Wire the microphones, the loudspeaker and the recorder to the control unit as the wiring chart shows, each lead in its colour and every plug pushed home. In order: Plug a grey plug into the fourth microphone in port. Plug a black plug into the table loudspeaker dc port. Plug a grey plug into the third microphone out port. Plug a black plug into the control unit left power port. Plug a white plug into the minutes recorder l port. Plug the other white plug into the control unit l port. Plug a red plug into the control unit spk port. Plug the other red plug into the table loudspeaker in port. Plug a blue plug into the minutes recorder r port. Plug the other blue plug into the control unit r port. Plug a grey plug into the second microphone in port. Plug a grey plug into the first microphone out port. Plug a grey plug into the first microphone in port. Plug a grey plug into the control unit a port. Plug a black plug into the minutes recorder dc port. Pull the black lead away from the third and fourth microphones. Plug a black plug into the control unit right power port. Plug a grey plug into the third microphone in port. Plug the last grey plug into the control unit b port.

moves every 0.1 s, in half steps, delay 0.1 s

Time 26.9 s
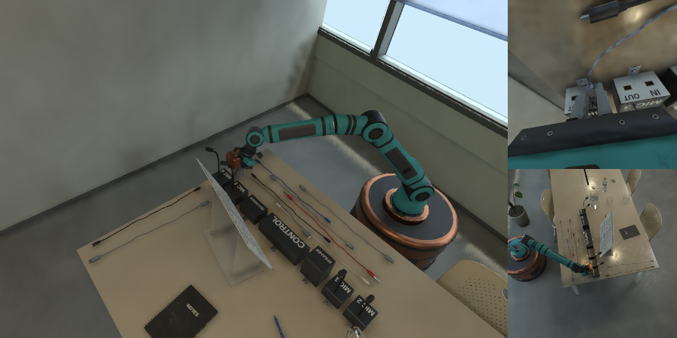C544 R497782526463587468565500424015

R497498497
R503498500
R503498500
R503498500
hold
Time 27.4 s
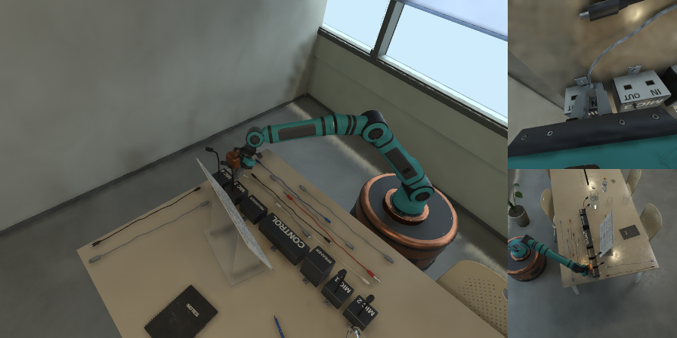C544 R497783526462587467565500424015

hold
R503496500
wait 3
R503496500500500500510
R503496500500500500507
hold
hold
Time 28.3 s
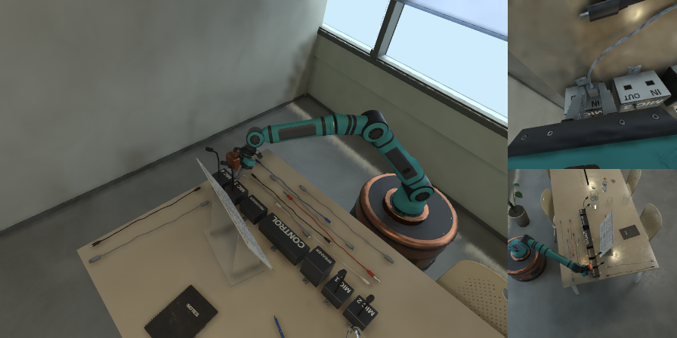C544 R497783526462587467565500424022

R504484498
R511454494500496500500
R528430480499488502500
R562428453497472503500
R592444429496460504500
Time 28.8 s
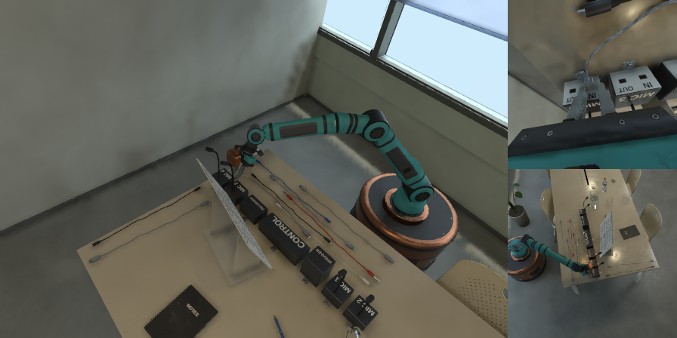C544 R502773522464586464571500429022

R610460415496450504500
R616474411495448504500
R618486411494446502500
R618492409492446502500
R620496409492444502500
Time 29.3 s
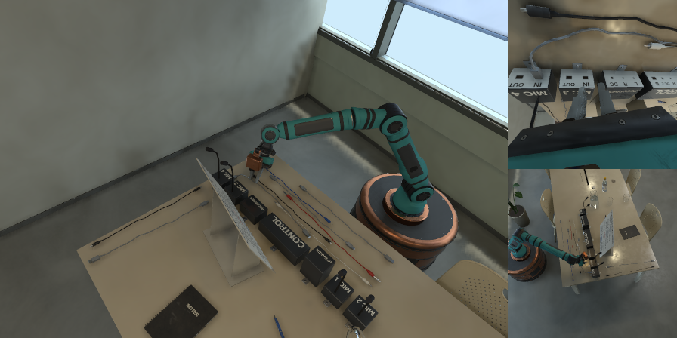C544 R525768504477584450591501459022

R620496412492444501500
R621498410493444498500
R621496410491446498500
R621498410492446499500
R622496413492446498500
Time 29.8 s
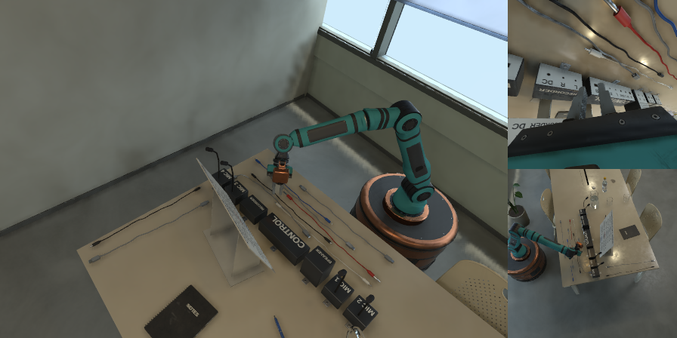C544 R552768484500580440600501501022

R621500413492444498500
R619502414493444495500
R616508414493446496500
R611514419495448496500
R600520427495454496500
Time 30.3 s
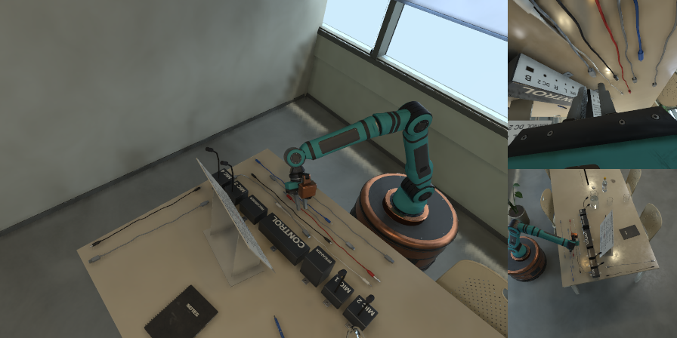C544 R579769464527577442590501543022

R584522438496462495500
R566520454496470495500
R547514467498478496500
R525508484
R511502493
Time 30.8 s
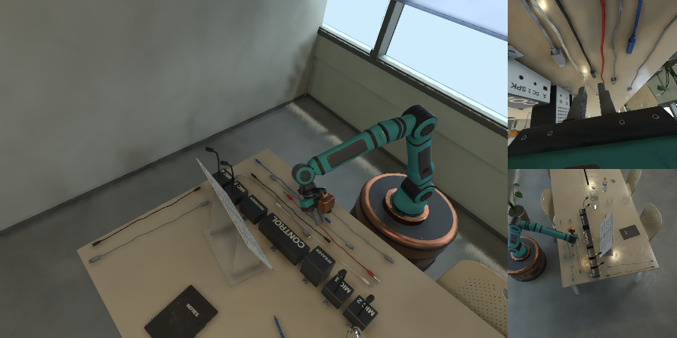C544 R595773452543575449576500564022

hold
hold
R516518482500500500503
R530540465
R539556454
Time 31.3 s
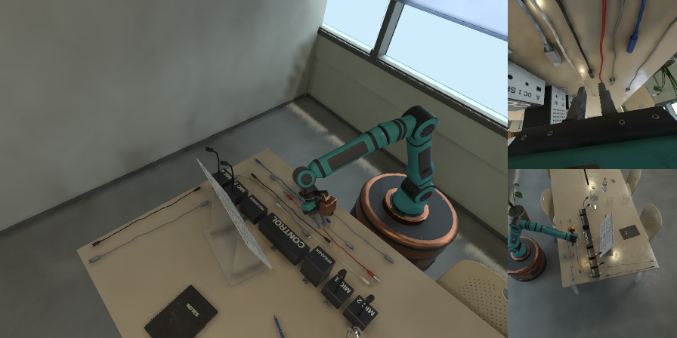C544 R599778448544574449576500565025

R535554459
R526548472
R515538486
R505524497
hold
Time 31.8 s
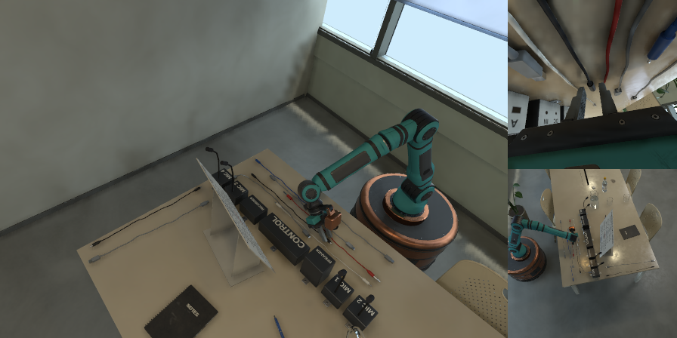C544 R602788443544574449576500565025

hold
hold
R503496500500500500475
hold
hold
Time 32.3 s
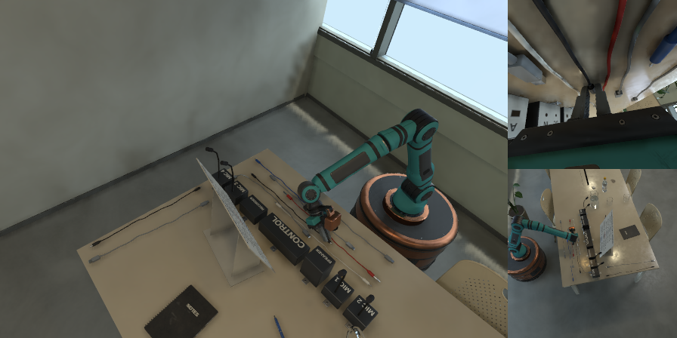C544 R603788443544574449576500565010

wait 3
R504462498500502500500
R511428491500506500500
R537416460500522503500
R565438429502540504500
R588462403503554502500
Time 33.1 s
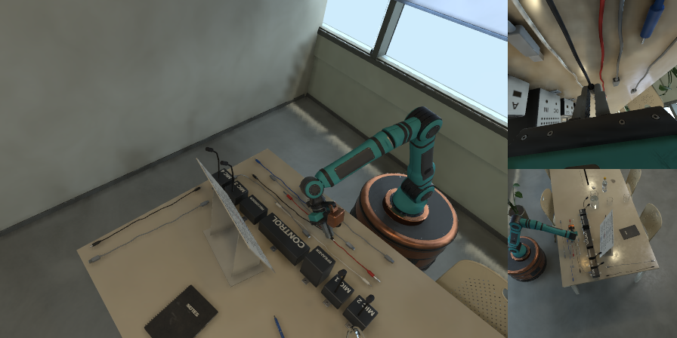C544 R606777439539575446581500559010

R591478400503562502500
R577488410502564501500
R553492427499566502500
R518494455498566501500
R492498480498568502500
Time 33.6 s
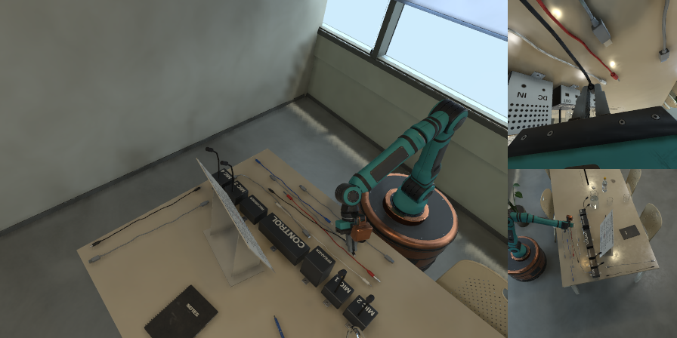C544 R623773418506576436600500509010

R472500498498568502500
R464500505498568502500
R461502507498566502500
R461502507499566502500
R467502508499560503500
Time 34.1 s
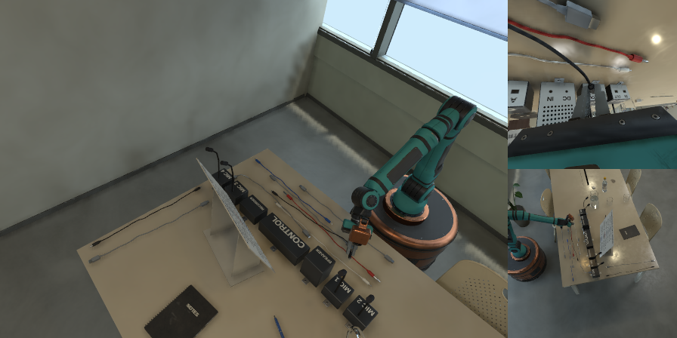C544 R616774418476576439592499462010

R470500507499554503500
R469504502498548504500
R460518492497544502500
R453532482498536501500
R457540475500522500500
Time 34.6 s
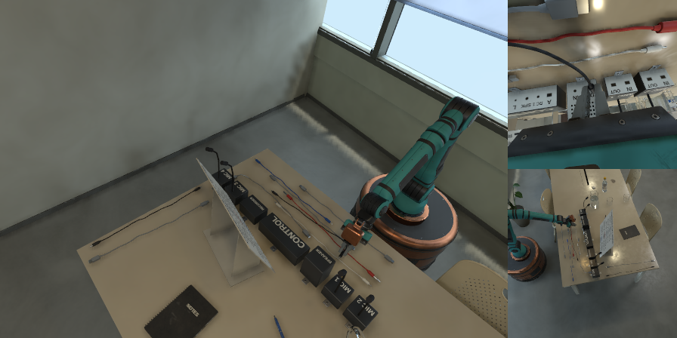C544 R608776418453574453570499429010

R465534479
R482518487
R494506498
hold
hold
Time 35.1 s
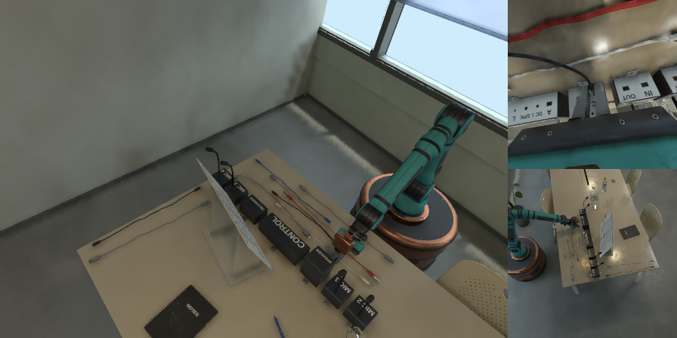C544 R602782414450575456565500424010

hold
hold
hold
R500498503
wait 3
R488496492
R479496485
R476498482
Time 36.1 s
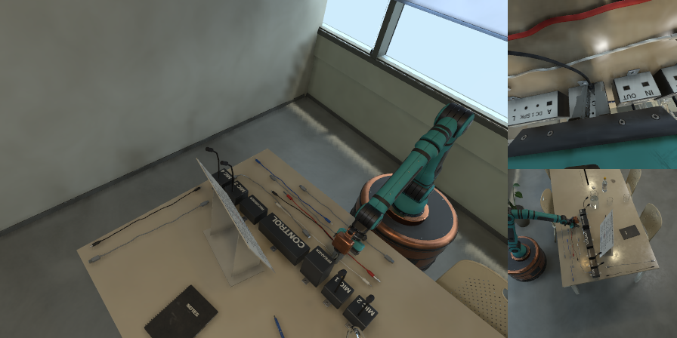C544 R599782412450575456565500424010

R481498486499502502500
R486496488
R488494490
R486496488
R485496487499500502500
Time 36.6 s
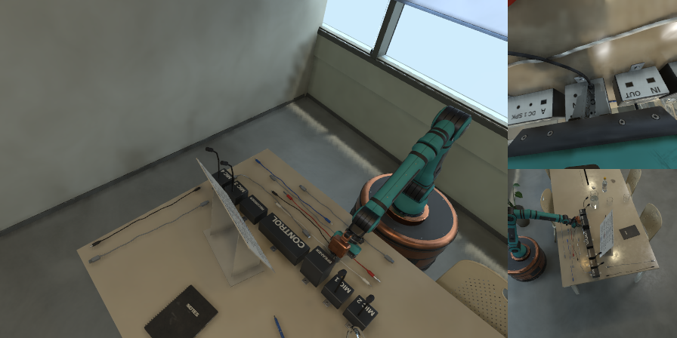C544 R597782410450575457565500424010

R485496490
hold
R496496499
R499496502
R500496503
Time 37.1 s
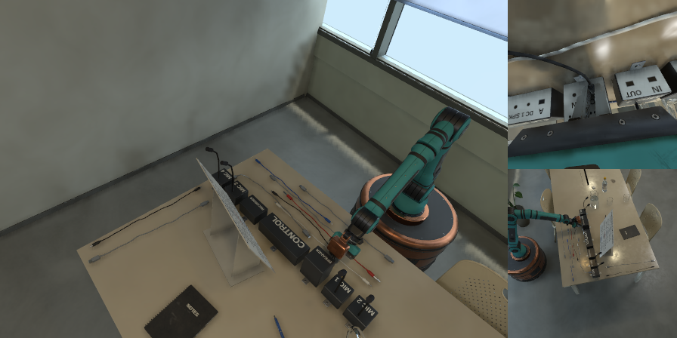C544 R596782409450575457565500424010

hold
hold
R502496501500500500500
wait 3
R500496503500500500512
hold
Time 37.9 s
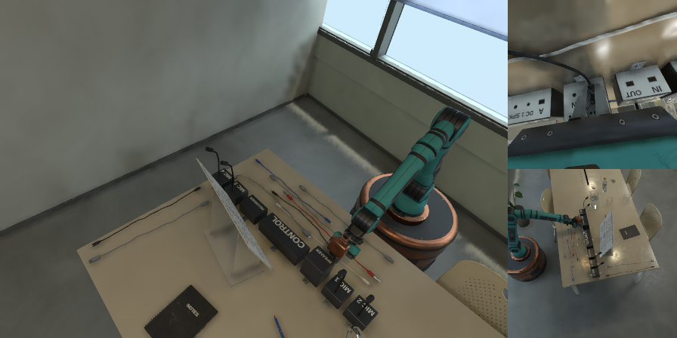C544 R596782410450575457565500424022

hold
hold
R500486503499498502500
R496456507499494502500
R493438518500486500500
R488444532503476497500
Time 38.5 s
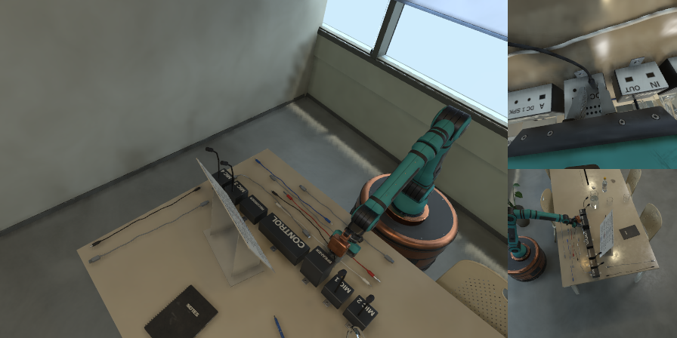C544 R595775411452575454569500427022

R483466542504466496500
R479480550504458496500
R474482558504448496500
R472480565508442497500
R469482570508438497500
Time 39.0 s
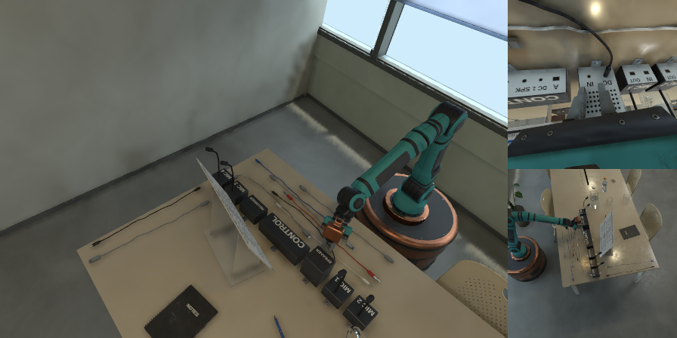C544 R590770424474579444591500458022

R470484572508438498500
R472490574507438497500
R472498575510438497500
R471506575510438498500
R470512573510438499500
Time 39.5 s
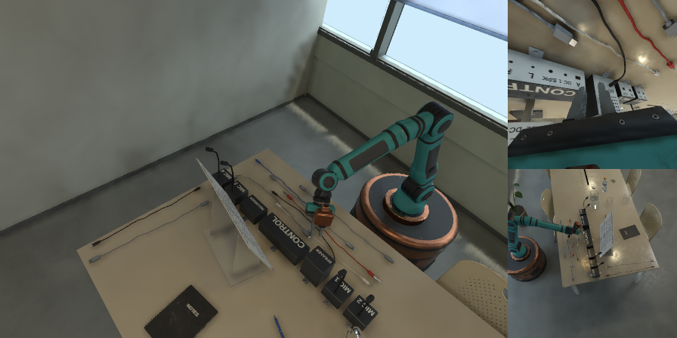C544 R583769439500582443600500501022

R471516574510438500500
R472516571510442501500
R476516564510448502500
R481512555510456503500
R485510542507464503500
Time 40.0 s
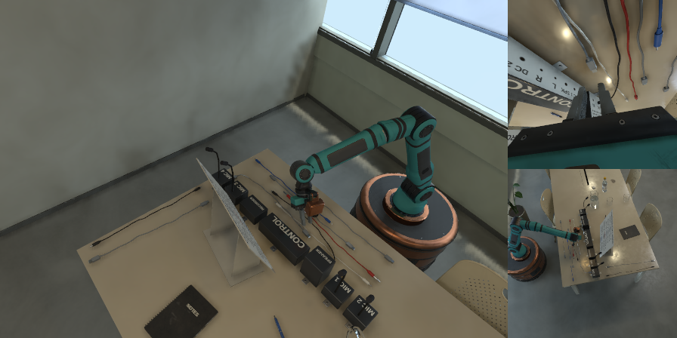C544 R577773454522585453590501544022

R490506531505474503500
hold
hold
hold
hold
R502498501
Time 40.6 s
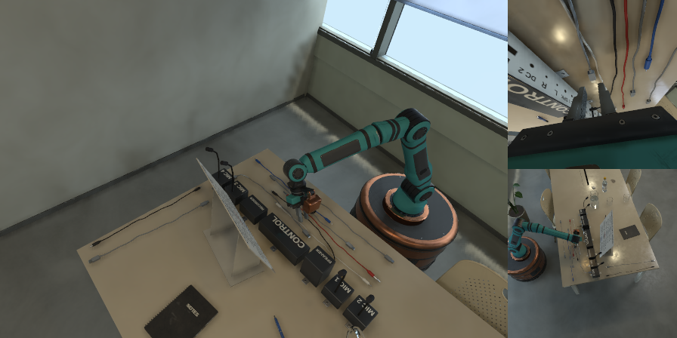C544 R575774458527587458584500554022

R509502489
R523514460
R536532435500502500500
R541550429
R531558444500502500500
R519556469
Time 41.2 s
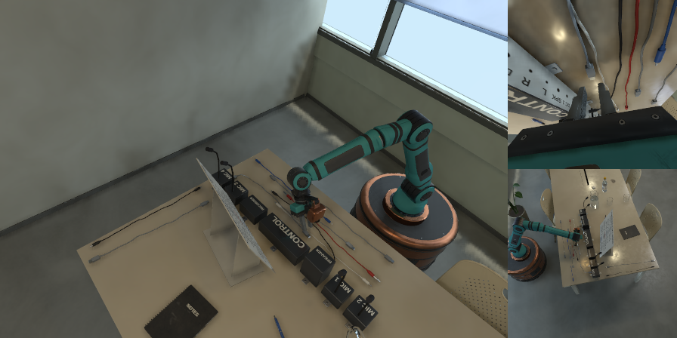C544 R581781448526587458585500553022

R509544489
R505524503
R505506508
hold
R500500507
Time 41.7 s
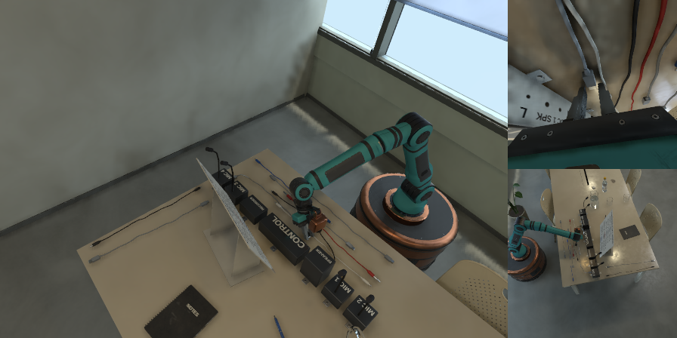C544 R583788446526587457585500552022

R491502518
R484500530
R480500537
R483500532
hold
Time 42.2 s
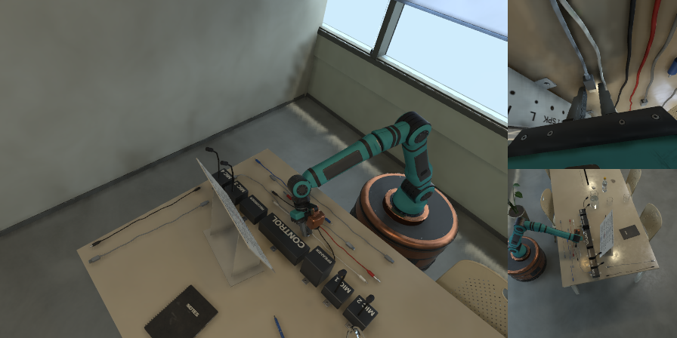C544 R580788451527586457585500553022

hold
hold
R496502507
R494502510
R494502510
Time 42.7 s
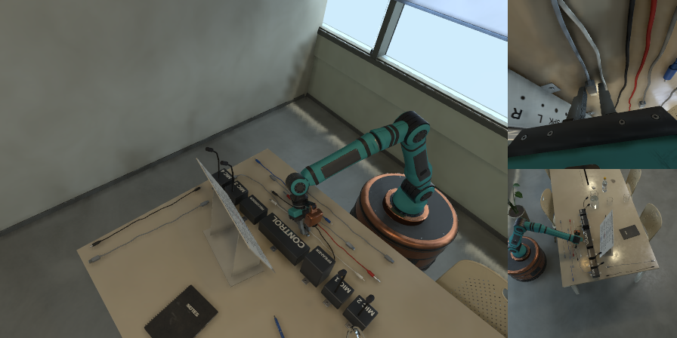C544 R579788452527586457585500552022

hold
hold
hold
R502502501500500500478
hold
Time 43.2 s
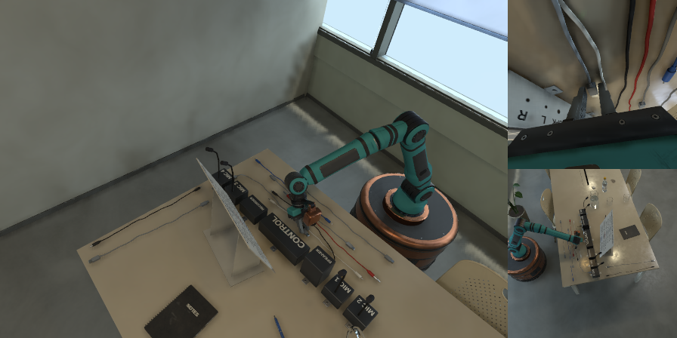C544 R578788453527586457585500552015

hold
R502500501501500503500
hold
hold
R500462504502502501500
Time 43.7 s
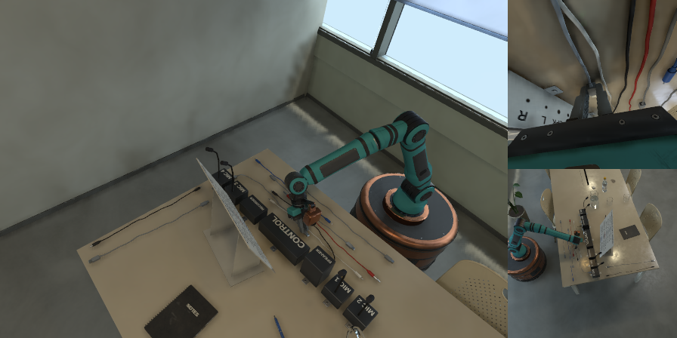C544 R578788453526586457585500552015

R496428514502508501500
R485406544500526500500
R472420579500544500500
R456440608500560500500
R447458619500564500500
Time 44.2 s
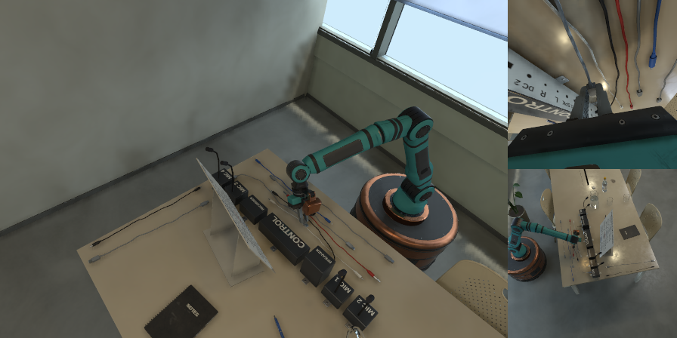C544 R574774463518587453594500535015

R440472624500566500500
R431482627500566502500
R427490630502568502500
R421494633502566502500
R419496632502566502500
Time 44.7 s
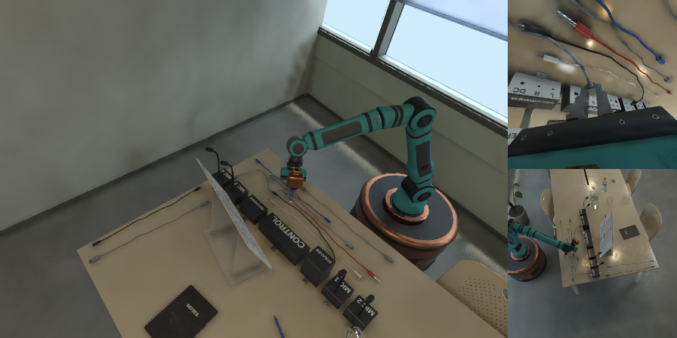C544 R557769495490586451597499478015

R417498632500564502500
R415500628501564502500
R407504620501562502500
R392516584503556501500
R379530544503544500500
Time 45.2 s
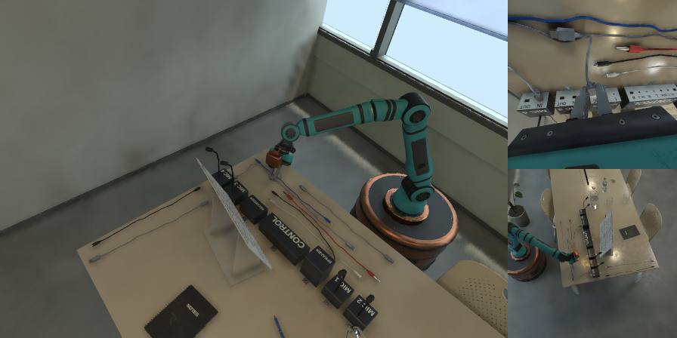C544 R536770523468586461575499434015

R385546500503530503500
R402552476503516503500
R432548465
R455540466500502503500
R479524479
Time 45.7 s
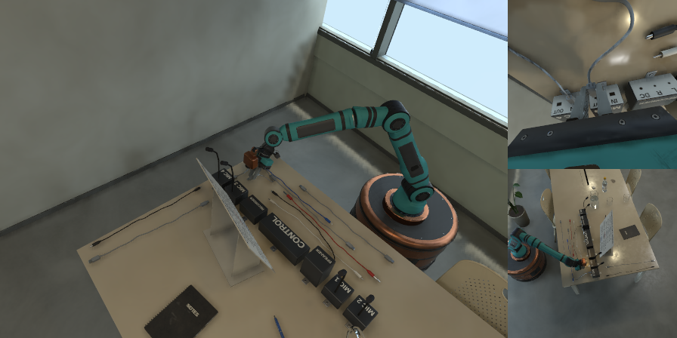C544 R516780521463587468565500424015

R492508491
R500498497500500500500
hold
hold
hold
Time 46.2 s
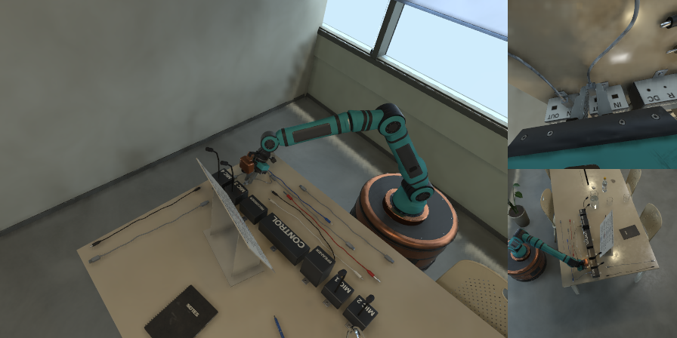C544 R514782519462587468565500424015

hold
R504496498
R503494497
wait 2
R503498500
hold
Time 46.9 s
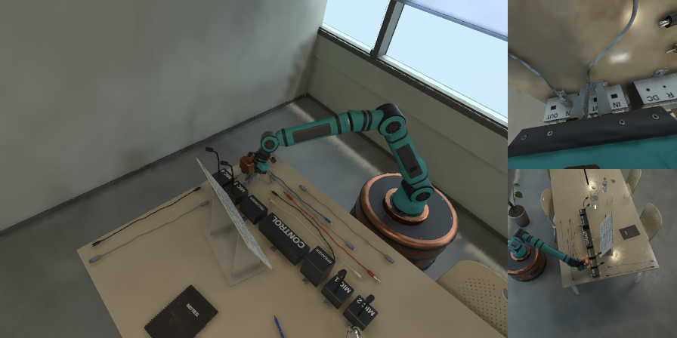C544 R514782518462587468565500424015

hold
R492494491
R483494483
R480496480
R485498484
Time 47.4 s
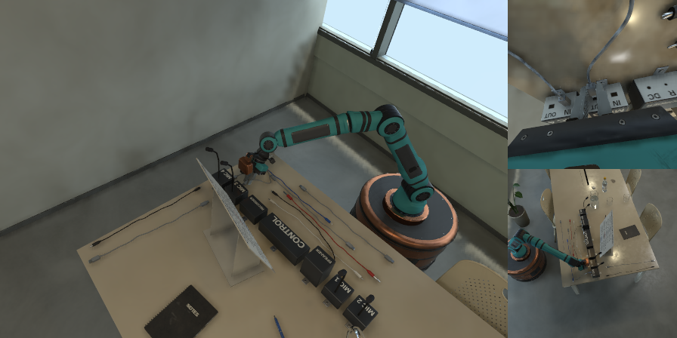C544 R511782516462587468565500424015

R489496488
R491494489
R491494489
R489496488
R488496487
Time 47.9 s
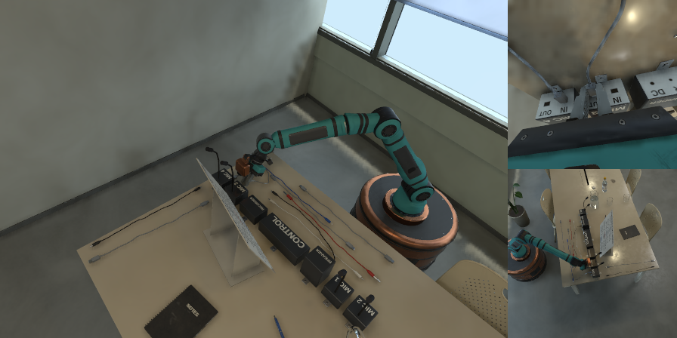C544 R509782514462587468565500424015

R488496487
hold
hold
R500498497
R503498500
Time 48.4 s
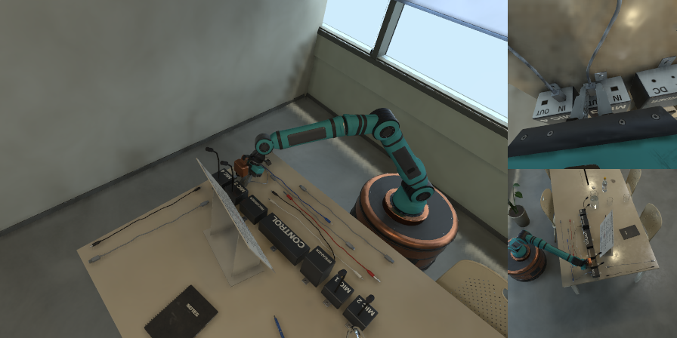C544 R508782513463587468565500424015

R504496501
hold
hold
R504496498500500500510
R504496498500500500507
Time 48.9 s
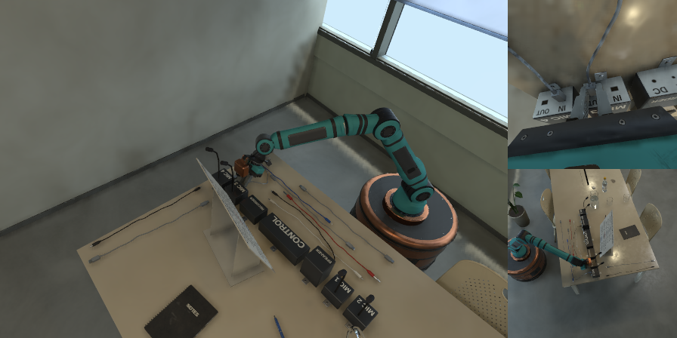C544 R508782513462587468565500424025

hold
hold
R504480501500502500500
R510450498500506500500
R524434494499520502500
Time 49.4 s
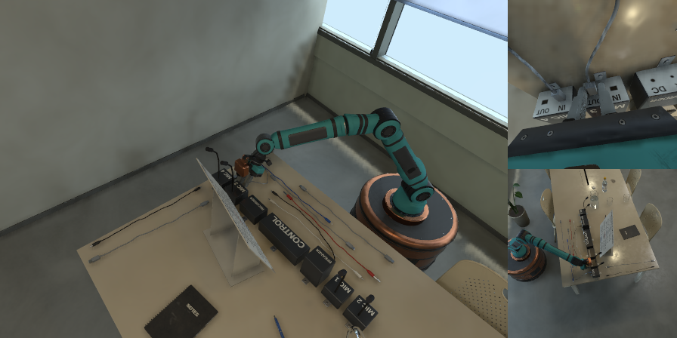C544 R508779513462587468564500423022

R543444489499540502500
R559464485500554500500
R567476482500560500500
R568480484500562500500
R568482483500564500500
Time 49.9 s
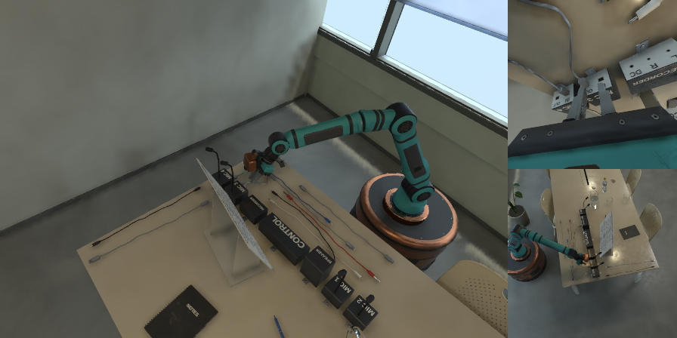C544 R522770510451586488524499403022

R568484483502564501500
R569490483502562500500
R570498484500562500500
R570506485500564500500
R571510484500564500500
